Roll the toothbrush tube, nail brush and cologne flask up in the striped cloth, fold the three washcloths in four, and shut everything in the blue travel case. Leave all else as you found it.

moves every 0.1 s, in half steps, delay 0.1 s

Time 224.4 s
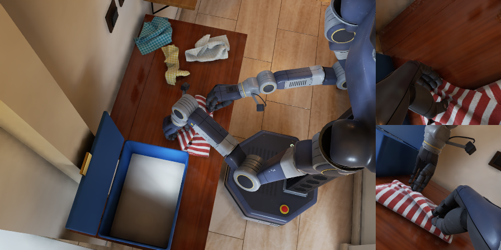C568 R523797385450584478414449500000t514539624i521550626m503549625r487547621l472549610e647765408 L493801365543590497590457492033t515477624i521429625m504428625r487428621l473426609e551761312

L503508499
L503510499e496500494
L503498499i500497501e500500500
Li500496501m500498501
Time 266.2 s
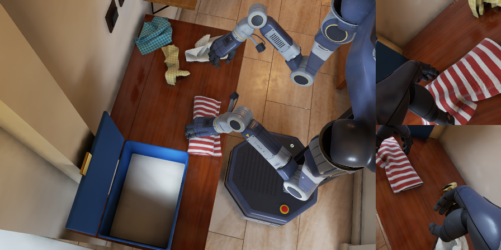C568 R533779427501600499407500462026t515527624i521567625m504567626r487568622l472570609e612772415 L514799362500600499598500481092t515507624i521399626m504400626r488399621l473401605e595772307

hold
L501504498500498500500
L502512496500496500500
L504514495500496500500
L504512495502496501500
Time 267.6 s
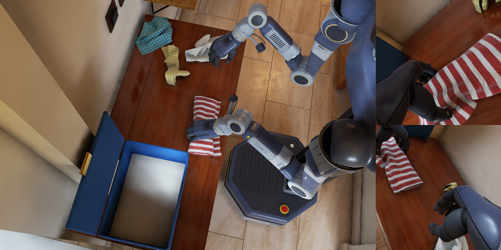C568 R533779427501600499407500462026t515527624i521567625m504567626r487568622l472570609e612772415 L515803361500600500599500484068t515494625i521411626m504410626r488412621l474415610e599772308

Lt500490500i500511500m500511500r500505500
Lt500502500m500506500r500505500
Li500499500m500501500r500502500l500499500
Lt500488500i500504500m500504499
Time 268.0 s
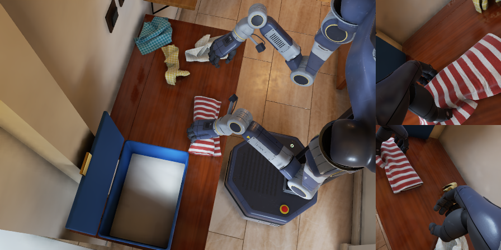C568 R533779427501600499407500462026t515527624i521567625m504567626r487568622l472570609e612772415 L515802361500600500599500484064t515497625i521417626m504419626r488421621l472421609e598772308

Lt501474498i499510499m500506498r500501500
Lt501466496i499515498m500509498
hold
Lt501467495i500516498m501510498r500503500l500501500
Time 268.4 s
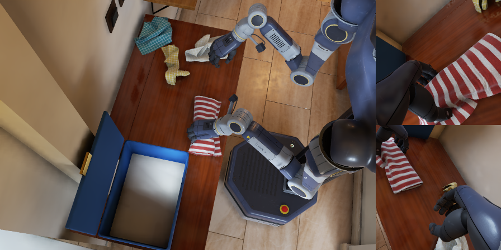C568 R533779427501600499407500462026t515527624i521567625m504567626r487568622l472570609e612772415 L515803361500600500599500484063t516494625i521416626m504418626r488420622l472420609e599772308

hold
Li500517498m501511498
Lt501467495l500501500
hold
hold
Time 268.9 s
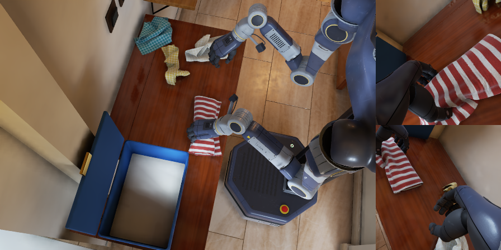C568 R533779427501600499407500462026t515527624i521567625m504567626r487568622l472570609e612772415 L514802361500600500599500484063t517494625i521416625m504417626r488419622l472421609e598772308

L503496499
L503490499
L503488499503498499500r500504499
L501486498504498500500
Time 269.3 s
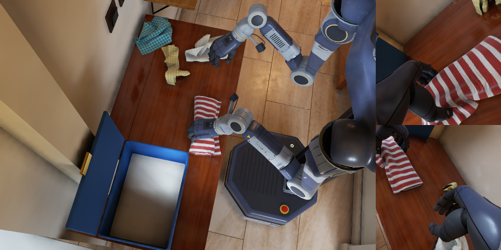C568 R533779427501600499407500462026t515527624i521567625m504567626r487568622l472570609e612772415 L515801361500600500599500484063t517494625i521416625m504417626r488420622l472421609e598772308

L501484498504500500500
L503482499
L503482499503500497500
L503482499
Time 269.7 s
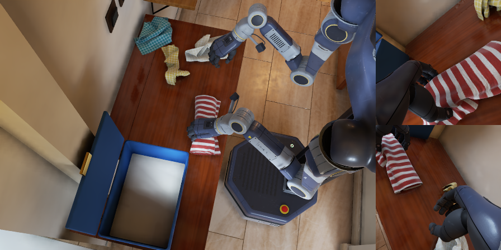C568 R533779427501600500407500462026t515527624i521567625m504567626r487568622l472570609e612772415 L515797361499600503599501485063t517494625i521416625m504418625r487420621l472421609e598772308

L502482496503500497500
L501482498
L501484498503500497500
L503484499
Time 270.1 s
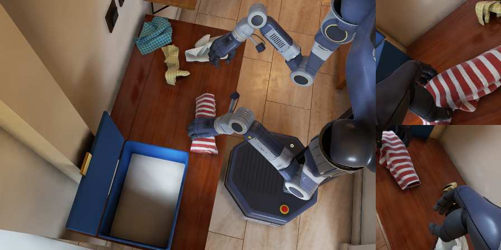C568 R533779427501600499407500462026t515527624i521567625m504567626r487568622l472570609e612772415 L514794361500600505599501484063t517494625i521416625m504418625r487420621l472421609e596772307

L503490499502500496500
L503496499
hold
hold
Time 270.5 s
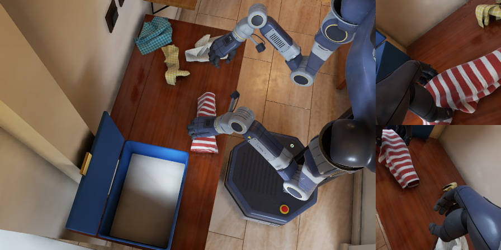C568 R533779427501600499407500462026t515527624i521567625m504567626r487568622l472570609e612772415 L515792361501600506599500484063t517494625i521416625m504418625r487420621l472421609e595772307

hold
hold
hold
hold
L501494498504500500500
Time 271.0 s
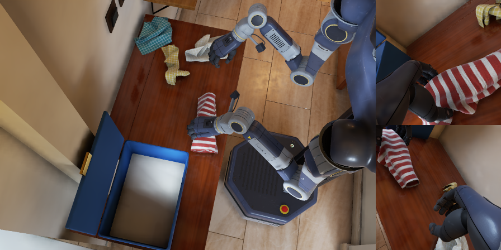C568 R533779427501600499407500462026t515527624i521567625m504567626r487568622l472570609e612772415 L515792361501600506599500484062t517494625i521416625m504418625r487420621l472421609e595772307

L501488498507502499500
L502486496510502498500
L502486496510502498500
L503488499511502496500
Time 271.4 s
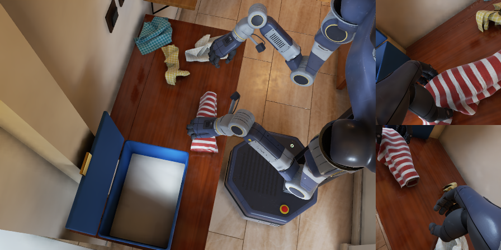C568 R533779427501600499407500462026t515527624i521567625m504567626r487568622l472570609e612772415 L514790361502599512599500484062t517494625i521416625m504418625r487420621l472421609e596772307

L503488499508500497500
L501486498505500498500
L501486498503502497500
L501486498
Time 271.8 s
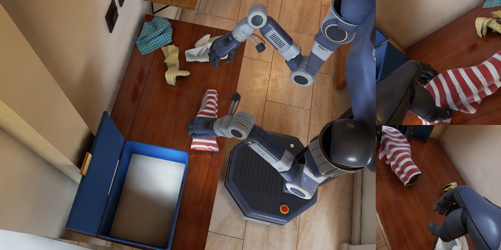C568 R533779427501600499407500462026t515527624i521567625m504567626r487568622l472570609e612772415 L514788361503598517598500483062t517494625i521416625m504418625r487420621l472421609e597772308

L503486499503500499500
L503484499503502499500
L501484498
L501484498
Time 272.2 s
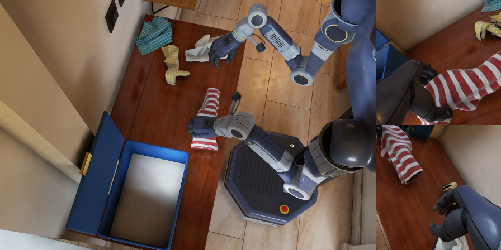C568 R533779427501600499407500462026t515527624i521567625m504567626r487568622l472570609e612772415 L514785361503598518598500482062t517494625i521416625m504418625r487420621l472421609e595772307

L503486499503500497500
L501486498
L501486498503502499500
L502490501
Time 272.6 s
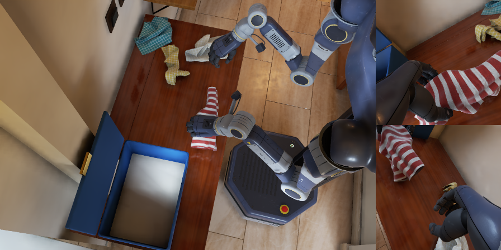C568 R533779427501600499407500462026t515527624i521567625m504567626r487568622l472570609e612772415 L514782361504598520598500482062t517494625i521416625m504418625r487420621l472421609e592772306

hold
hold
hold
hold
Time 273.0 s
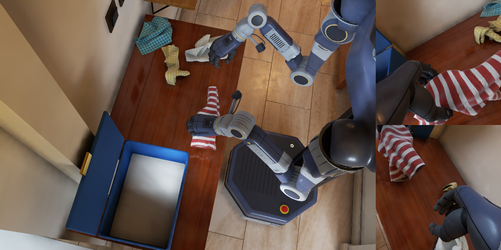C568 R533779427501600500407500462026t515527624i521567625m504567626r487568622l472570609e612772415 L514781361504598520598500481062t517494625i521416625m504418625r487420621l472421609e592772306

hold
hold
hold
hold
L503502497
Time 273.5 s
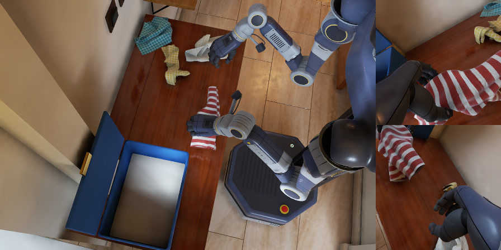C568 R533779427501600500407500462026t515527624i521567625m504567626r487568622l472570609e612772415 L514781361504598520598500481062t517494625i521416625m504418625r487420621l472421609e592772306

L503506497498502499500
L503508497498504499500
L503510497498506499500
L503510497498506499500
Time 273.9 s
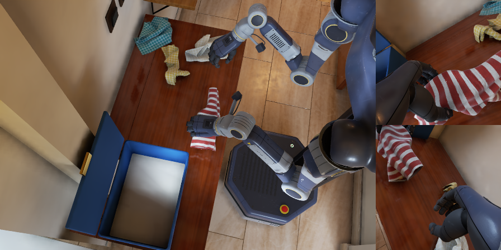C568 R533779427501600500407500462026t515527624i521567625m504567626r487568622l472570609e612772415 L514782361504598519598500479062t517494625i521416625m504418625r487420621l472421609e593772307

L503508497498504499500
L503508497498504499500m500511498
L503510497498506499500
L504510500498506499500
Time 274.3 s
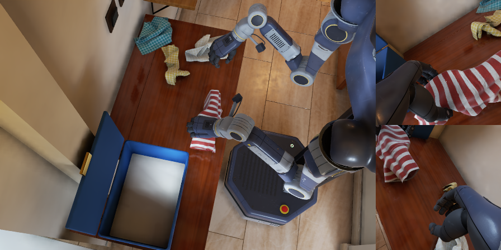C568 R533779427501600500407500462026t515527624i521567625m504567626r487568622l472570609e612772415 L515785361504598518597500476062t517494625i521416625m504418625r487420621l472421609e595772308

L504508500498504499500
L503508497498504499500i500517498
L503510497498504499500
L503510497498506499500
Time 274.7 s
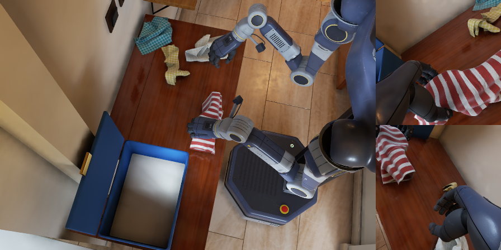C568 R533779427501600499407500462026t515527624i521567625m504567626r487568622l472570609e612772415 L515787360504599516596500472062t517494625i521416625m504418625r487420621l472421609e597772308

L503508497498506499500
L503508497498504499500
L503510497496504498500
L503510497
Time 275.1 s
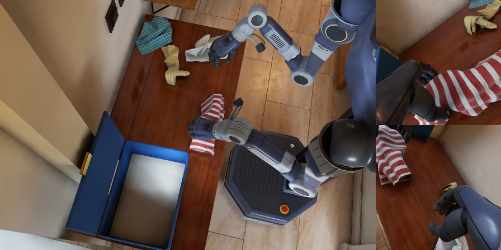C568 R533779427501600500407500462026t515527624i521567625m504567626r487568622l472570609e612772415 L515790360505599514595500469062t517494625i521416625m504418625r487420621l472421609e599772309

L503508497497504501500
L503508497497504501500
L505510498498504499500
L503510497498504499500
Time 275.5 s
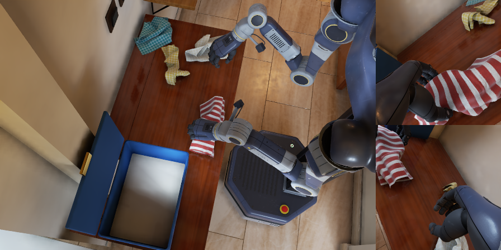C568 R533779427501600500407500462026t515527624i521567625m504567626r487568622l472570609e612772415 L516792360504599512594500466062t517494625i521416625m504418625r487420621l472421609e601772310

L503510499498504499500
L503510499496504500500
L503508497
hold
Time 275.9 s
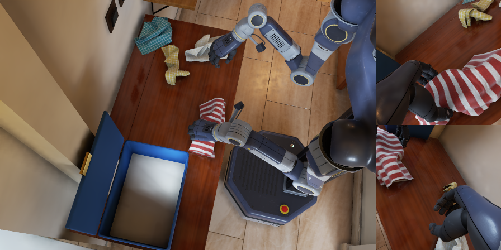C568 R533779427501600500407500462026t515527624i521567625m504567626r487568622l472570609e612772415 L516795359504599510593500463062t517494625i521416625m504418625r487420621l472421609e602772310

hold
hold
hold
hold
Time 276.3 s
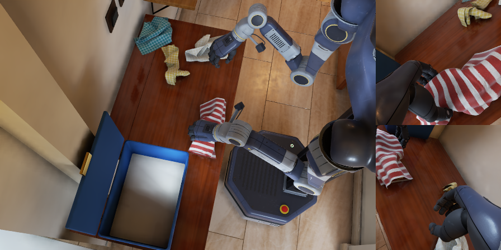C568 R533779427501600499407500462026t515527624i521567625m504567626r487568622l472570609e612772415 L516795359504599510593500463062t517494625i521416625m504418625r487420621l472421609e603772310

hold
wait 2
L501502498498502499500
L500506496
L501508494497500501500
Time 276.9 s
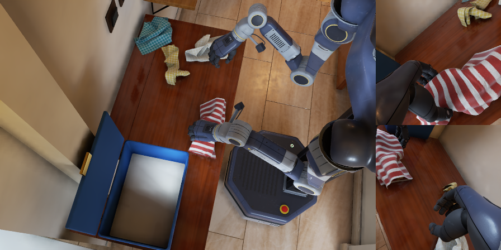C568 R533779427501600499407500462026t515527624i521567625m504567626r487568622l472570609e612772415 L516795359504600509593500463062t517494625i521416625m504418625r487420621l472421609e603772310

L501508494496500500500l500501500
L501508494496500500500
L501508494496500500500r500504500
L501508494496500500500
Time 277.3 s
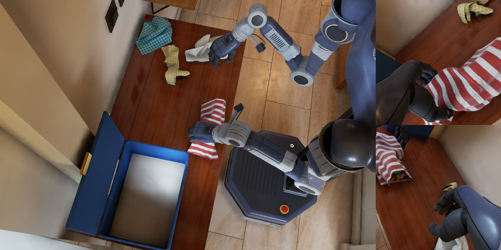C568 R533779427501600500407500462026t515527624i521567625m504567626r487568622l472570609e612772415 L516797358503600507593500463062t517494625i521416625m503418625r487420621l472422609e604771311

L502508496
L502510496496500500500
L502498501500500500500
Lm501511498
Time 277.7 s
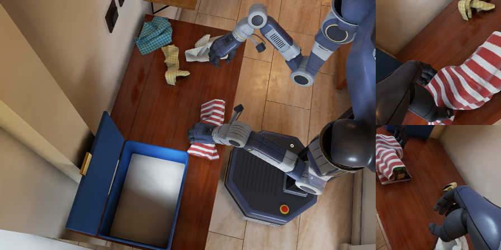C568 R534779427501600500407500462026t515527624i521567625m504567626r487568622l472570609e612772415 L515798357502600504593500463062t519494625i521416625m503418625r487421621l472422609e604771311

hold
hold
hold
hold
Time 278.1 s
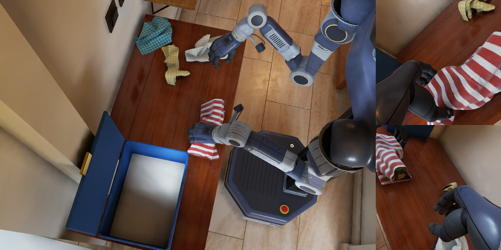C568 R533779427501600500407500462026t515527624i521567625m504567626r487568622l472570609e612772415 L515798357502600505593500463062t519494625i521416625m504418625r487421621l472422609e604771311

hold
L503500499498502499500t498471496i500516498m501510498
L503502499t498476498i500513499m501509499r501503500
L501506498498500499500t497480498i500511499m500508499r501502500
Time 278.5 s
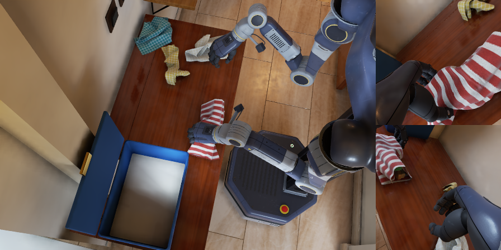C568 R533779427501600499407500462026t515527624i521567625m504567626r487568622l472570609e612772415 L516798357502600505593500463062t519494625i521416625m504418625r487421621l472422609e604771311

L502508496498500499500t497483499i500509500m500507499
L502510496t497485499i500508500m500506499r500502500
L501510498t497486500
L501508498497500501500t498487500i500507500r500502500
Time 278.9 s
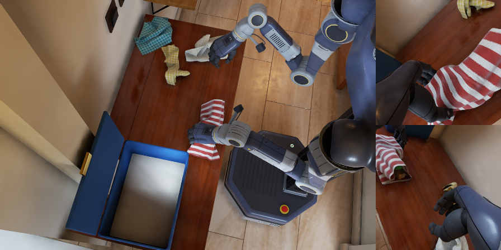C568 R533779427501600499407500462026t515527624i521567625m504567626r487568622l472570609e612772415 L515799357502600504593500463063t518494624i521416625m503418625r488420622l472422609e604771311

L503510497t498487500
L503510497t498487500
Lt499488500i500506500
Lm501505500
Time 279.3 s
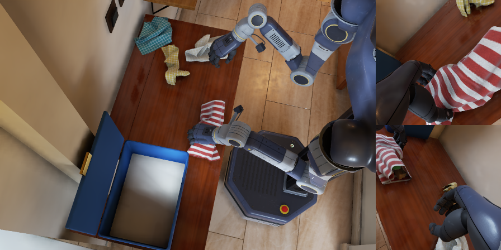C568 R533779427501600499407500462026t515527624i521567625m504567626r487568622l472570609e612772415 L515800356502600503593499463063t516495624i521417625m503418625r488420622l472422609e605771311

Li500505500
hold
Lm500505499
L501498498
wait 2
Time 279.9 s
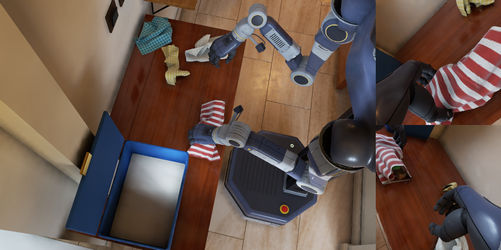C568 R533779427501600499407500462026t515527624i521567625m504567626r487568622l472570609e612772415 L515800356502600503593499463063t516495624i521417625m504418626r488420622l472422609e605771311

hold
L503498499501500498500
hold
L500498500500500500500
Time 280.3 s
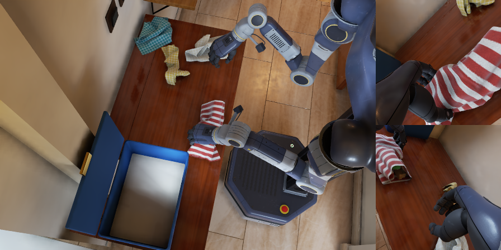C568 R533779427501600499407500462026t515527624i521567625m504567626r487568622l472570609e612772415 L516800356502600503593499463063t516495624i521417625m504418626r488420622l472422609e605771311

hold
L503498499
L503498499499500502500
Lt499488500m500504499r500501500
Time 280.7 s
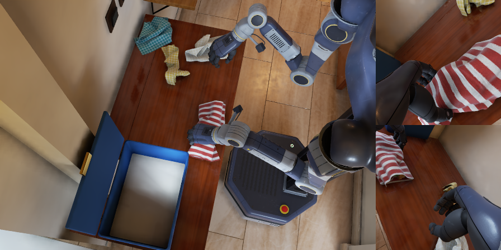C568 R533779427501600500407500462026t515527624i521567625m504567626r487568622l472570609e612772415 L515800356503600503593499463063t516495624i521417625m504418626r488420622l472422609e604771311

Lt499494501i500500501m500499500r500496500l500494500
Lt499503500i500491500m500489500r500487500l500487499
L501500498t499509500i500486500m500484500r500483500l500484497
Lt499511499i500487499m500486499r500485499l500486496
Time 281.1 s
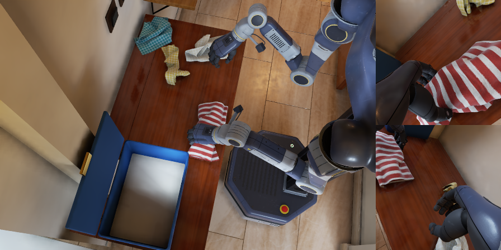C568 R533779427501600499407500462026t515527624i521567625m504567626r487568622l472570609e612772415 L515800356502600502593499463066t516495625i521414626m504415626r487416622l472415610e605771311

Li500493499r500492499
Lt500502500m500498500
hold
hold
hold
